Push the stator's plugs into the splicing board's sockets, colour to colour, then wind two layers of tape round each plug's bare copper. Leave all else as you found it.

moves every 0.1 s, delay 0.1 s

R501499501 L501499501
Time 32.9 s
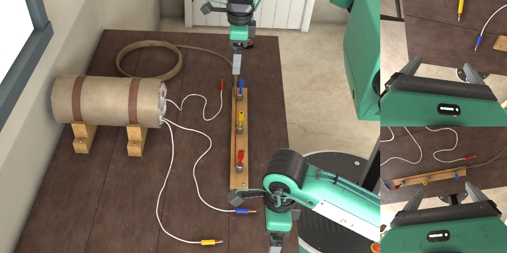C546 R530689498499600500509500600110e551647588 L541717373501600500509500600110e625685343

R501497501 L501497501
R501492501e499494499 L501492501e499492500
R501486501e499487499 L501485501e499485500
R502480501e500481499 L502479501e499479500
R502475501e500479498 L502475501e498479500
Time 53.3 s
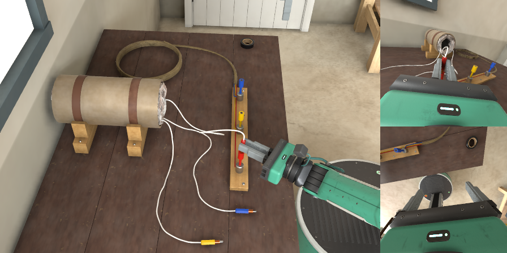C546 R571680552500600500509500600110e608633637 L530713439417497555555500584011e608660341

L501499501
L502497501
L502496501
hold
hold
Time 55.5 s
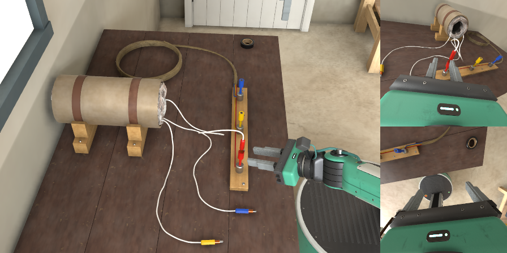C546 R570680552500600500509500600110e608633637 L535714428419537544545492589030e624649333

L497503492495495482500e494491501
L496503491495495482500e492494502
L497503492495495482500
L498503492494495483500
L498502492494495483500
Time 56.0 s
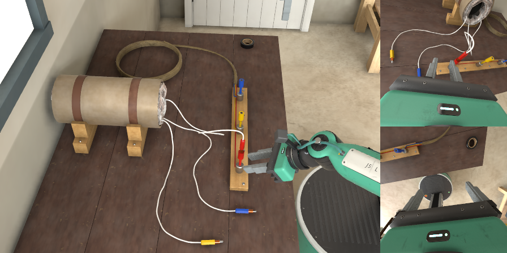C546 R570680552500600500509500600110e608633637 L533715423430563534534488593030e621645334

L498501492495495482500e483493506
L499501492495495482500
L499502492495495483500
L499500492495495483500
L499500492495495483500
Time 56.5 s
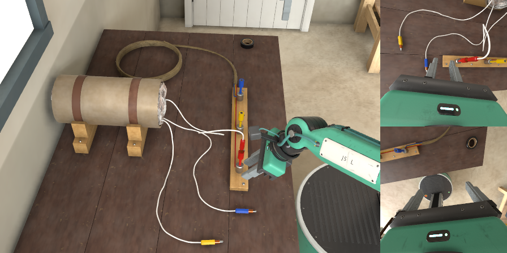C546 R571680552500600500509500600110e608633637 L531716419452585520522490597030e612640338

L499499493495496483500
L499500492495496483500
L499502491494495483500e475490515
L498510487494495484500e476492515
L497521481495496485500e478499514
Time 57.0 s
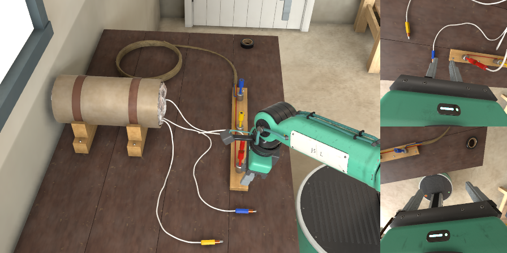C546 R571680552500600500509500600110e608633637 L530718413484599506510496599030e598634345

L498525480496497488500e484504510
L499520486498498493500e489505507
L501511492499498497500
L501503497499499499500
hold
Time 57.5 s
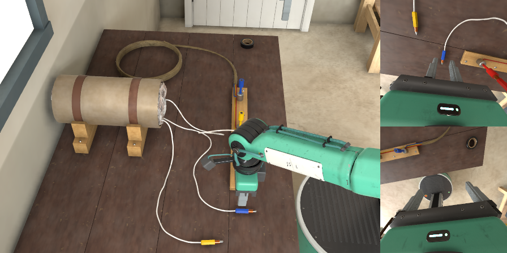C546 R570680552500600500509500600110e609633637 L529728405500600501504499600030e594636348

hold
hold
hold
L503510501
L504521502
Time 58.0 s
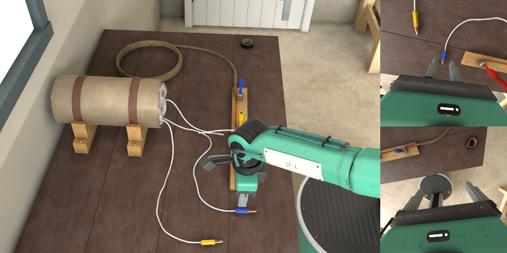C546 R571680552500600500509500600110e609633637 L529728405500600500505500600030e594636349

L504527503
L504529502
L503524501
L502515501
L501508501
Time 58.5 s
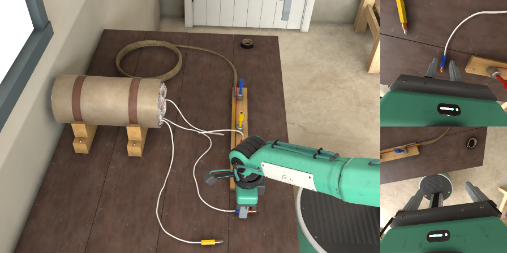C546 R570680552500600500509500600110e609633637 L530743406500600500505500600030e591642350

L500505500
L500502500
hold
hold
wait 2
L501500500500500500470
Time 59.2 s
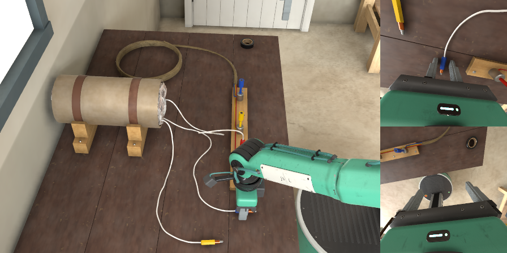C546 R571680552500600500509500600110e608633637 L530744406500600500505500600030e590643351

hold
hold
hold
L501496500500500501500
L500489500501501502500
